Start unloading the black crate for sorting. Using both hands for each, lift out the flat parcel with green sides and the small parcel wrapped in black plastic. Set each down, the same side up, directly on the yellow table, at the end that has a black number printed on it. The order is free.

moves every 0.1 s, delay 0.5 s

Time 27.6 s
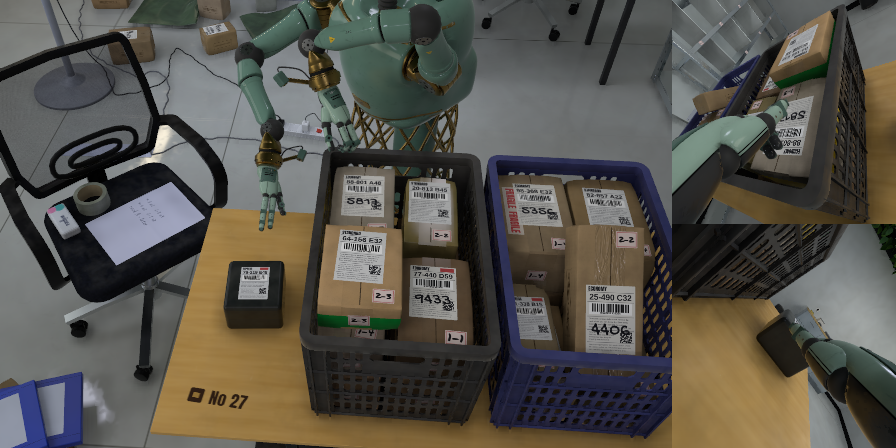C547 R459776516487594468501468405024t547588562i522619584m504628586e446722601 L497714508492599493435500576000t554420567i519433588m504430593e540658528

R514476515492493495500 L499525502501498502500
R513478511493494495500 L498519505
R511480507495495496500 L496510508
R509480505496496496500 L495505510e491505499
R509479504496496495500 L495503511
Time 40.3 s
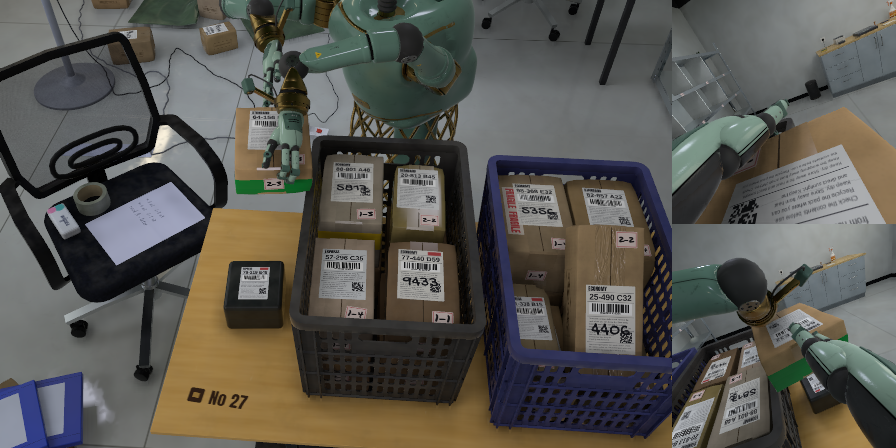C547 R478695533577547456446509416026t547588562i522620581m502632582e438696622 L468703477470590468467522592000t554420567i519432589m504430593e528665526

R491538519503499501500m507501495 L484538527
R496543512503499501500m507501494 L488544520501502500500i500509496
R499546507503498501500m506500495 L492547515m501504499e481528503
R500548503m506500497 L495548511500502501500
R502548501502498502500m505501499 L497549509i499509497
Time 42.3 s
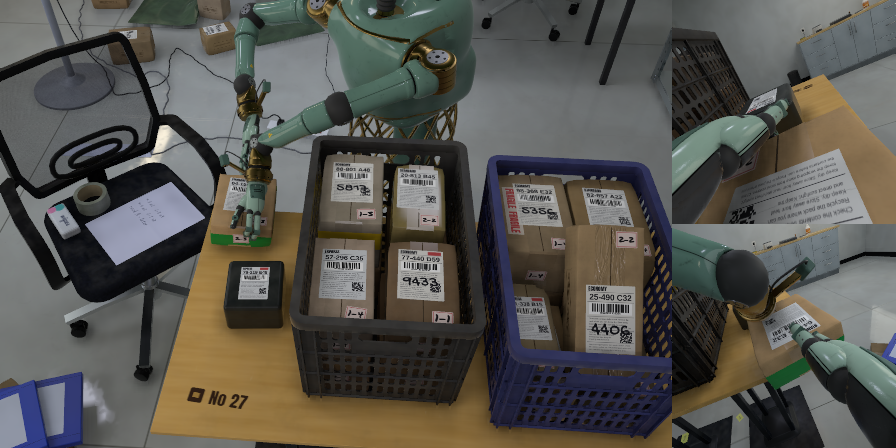C547 R459770561573553456440517422025t547588562i522620581m502630584e445724650 L446779505469590470471522593000t554420567i519433588m504430593e502718541

Rm512499500
L504500505
R507498496 Lm500501500
R506499496 L503501505
R504499497 L503501503
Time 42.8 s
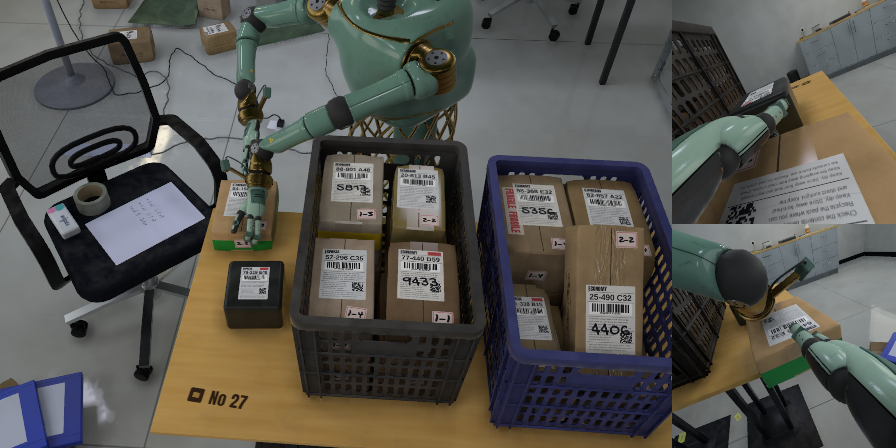C547 R458773561572553456440517422024t547588562i522620581m504628586e445725649 L446781505469590469471522593000t554420567i519433588m504430593e503721543

R501499499m510500499 L503500501500500500500m500502500
R497499502499496500500 L503498499i499507497
R495500505 L502494500m500501500
R496504504m506501498 L501490499i500504498m500499500
R499508502m504501498 L500485499i500501499
R503507495i499501500m501501498e503512493 L498479499i501500500
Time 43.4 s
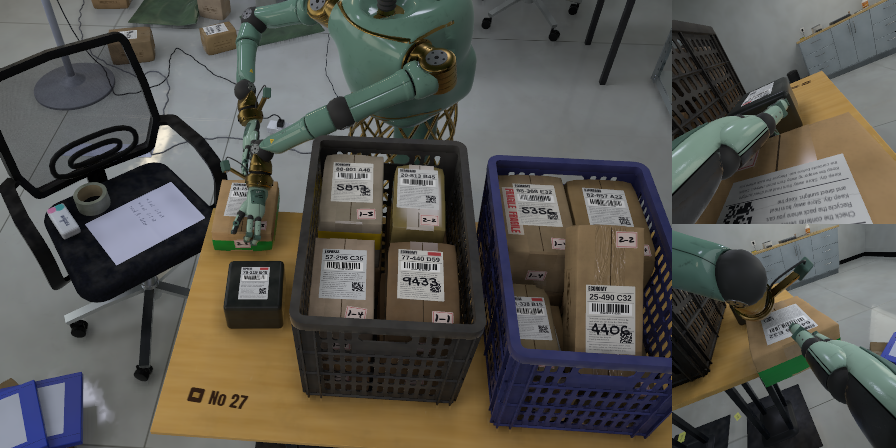C547 R458773562572553456440517422024t547588562i522620581m508627587e446726650 L446781505469590469471522593000t554420567i520434588m504430593e503722544

R504503488m497501498 L497476500i500498501
R505501483m495501499 L497477500i500496502
R506500480m495501500 L498481500i500495502
R507499480i500499501m495500500 L498482501
R507499481m496499501 L498482501
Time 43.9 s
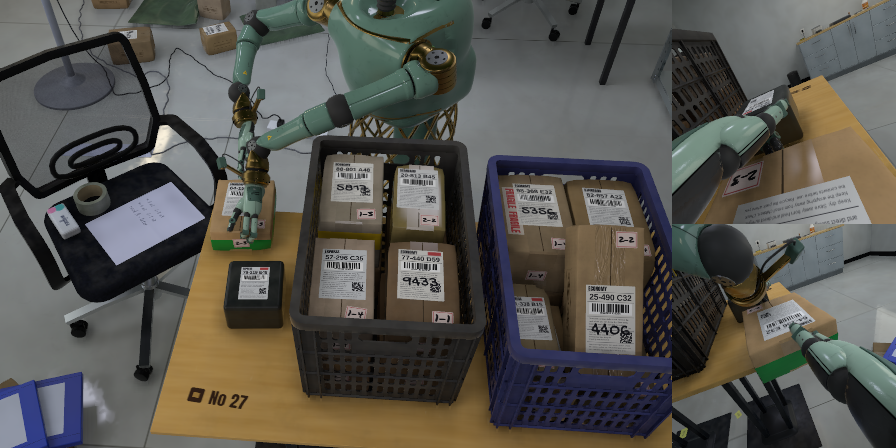C547 R455776562574553458443516420025t547588562i524621580m514628585e447729649 L444775504469590469471522593000t554420567i519438586m504430593e502718542

R506499484m496499501 L499485502i500499500
R505499487m496499501 L500488502
R505499490m496499501 L501491501
R504499492m497499502 L503493501
R503500495m499500500
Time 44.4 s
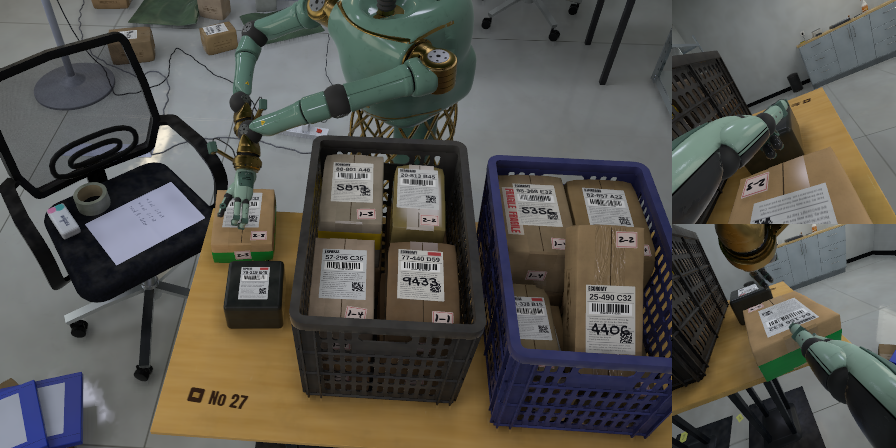C547 R458776552574553458443516420025t547588562i522621582m506629585e445732641 L440764504469590469471522593000t554420567i519433588m504430593e501712543

Rm501500500 L505498500
Rm502500500
hold
hold
hold
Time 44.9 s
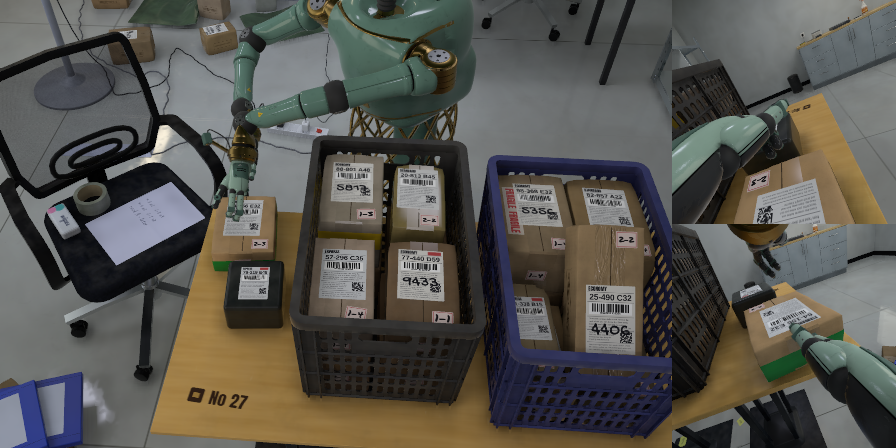C547 R459776547574553458443516420024t547588562i522620582m502628586e445733636 L438760504469590469471522593000t554420567i519433588m504430593e500711545

R503498499
R503498498m501500500
R503498498
R503499498
R503499499m501501499
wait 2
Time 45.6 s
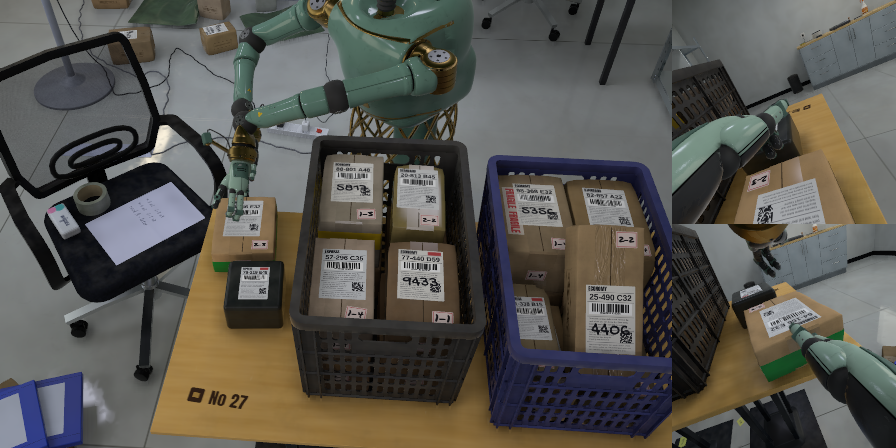C547 R459776547574553458443516420024t547588562i522620582m503628586e445732636 L438760504469590469471522593000t554420567i519433588m504430593e500711545

R502493509 L506492501
R502486518 L507485502
R502482523 L508482503
R502480525 L507480503
R502481523 L506481503
R503485519 L506485502
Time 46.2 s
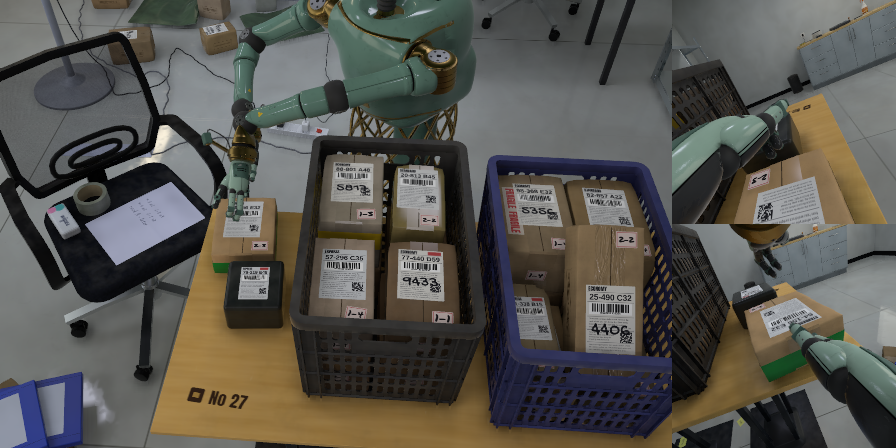C547 R459776547574553458443516420025t547588562i522620582m504629585e444731637 L439760504469590469471522593000t554420567i519433588m504430593e500709543

R503491510 L505492501
R502497502 L503497500
hold
hold
hold
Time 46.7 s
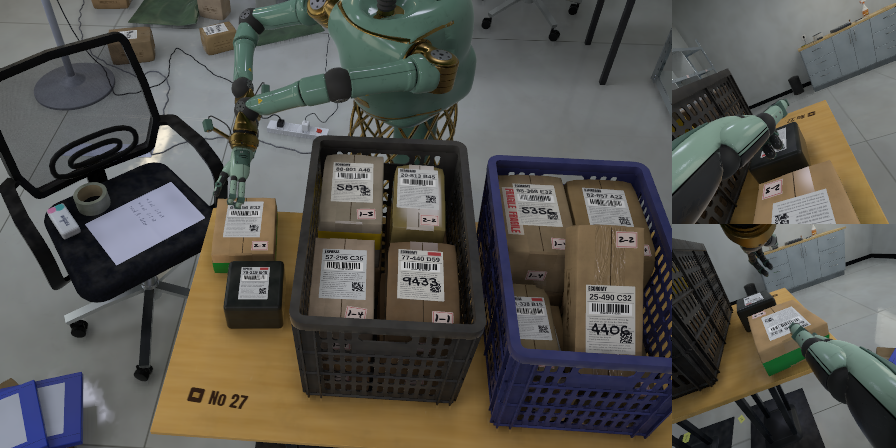C547 R459766560573553458442516420025t547588562i522620582m504629585e445723650 L440750506469590469471522593000t554420567i519433588m504430593e502698540

R503499500
L505499500
L506500499
L505500499
hold
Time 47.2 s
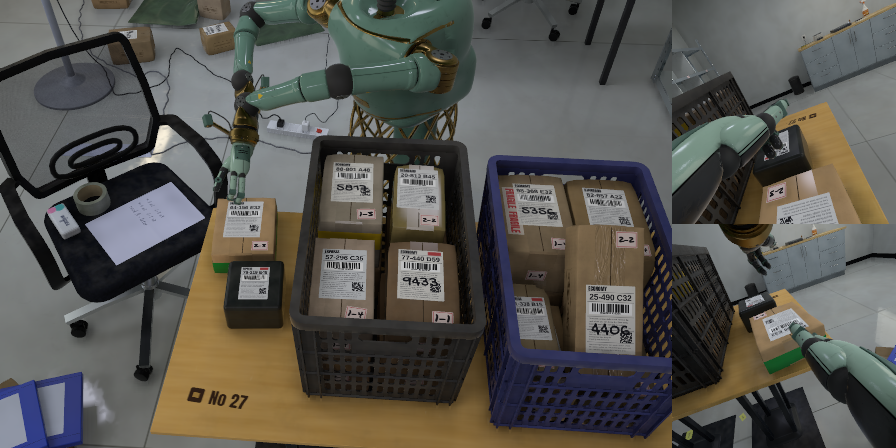C547 R459765561574553458443516420025t547588562i522620582m504629585e445722651 L440749506469590469471522593000t554420567i519433588m504430593e502698540

hold
hold
hold
hold
hold
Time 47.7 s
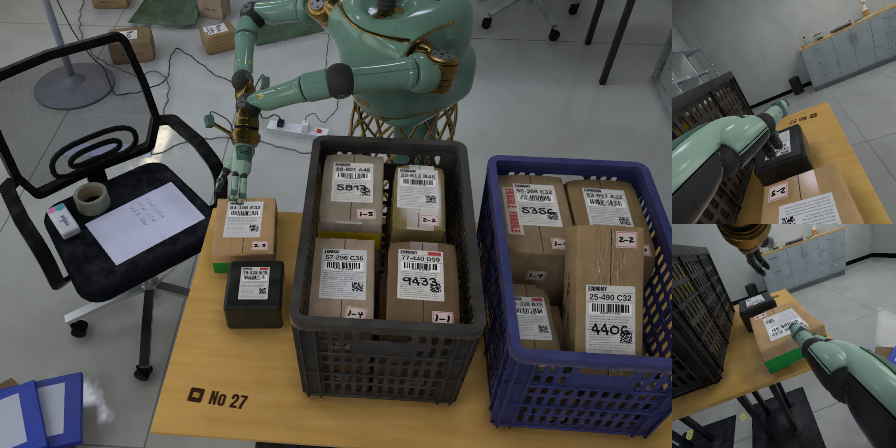C547 R459765561574553458443516420025t547588562i522620582m504629585e445722651 L441749505469590469471522593000t554420567i519433588m504430593e502697539

hold
hold
hold
hold
hold
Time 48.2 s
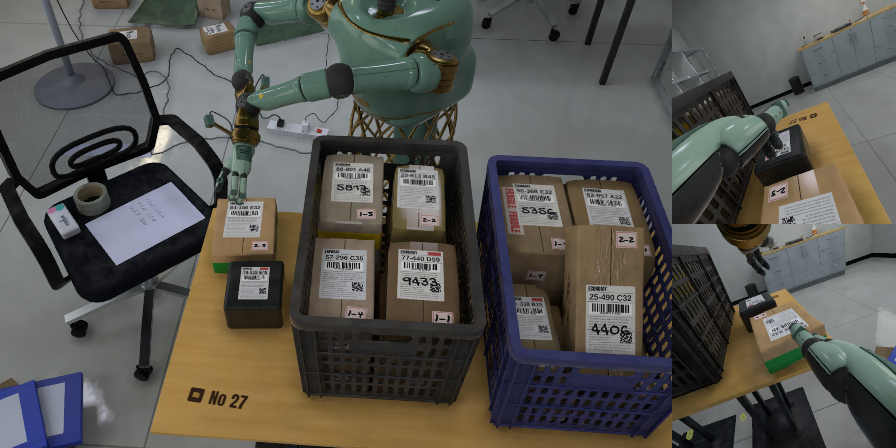C547 R459765561574553458443516420025t547588562i522620582m504629585e445722651 L441749505469590469471522593000t554420567i519433588m504430593e502697539

hold
hold
hold
hold
hold
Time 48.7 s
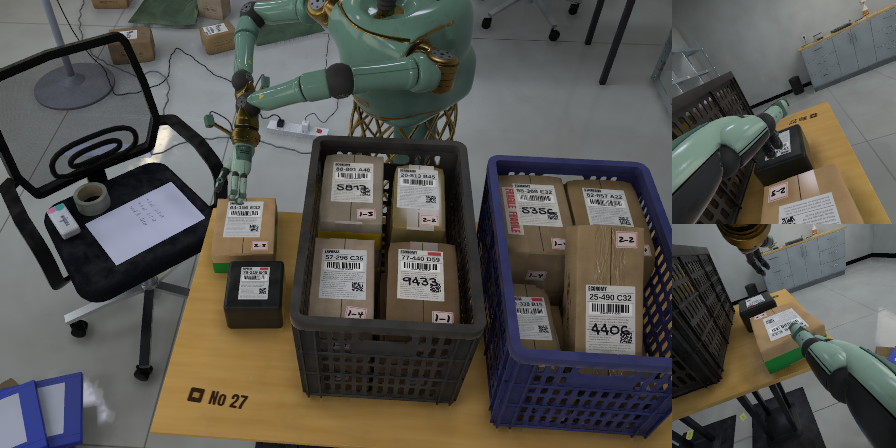C547 R459765561574553458443516420025t547588562i522620582m504629585e445722651 L441749505469590469471522593000t554420567i519433588m504430593e502697539

done
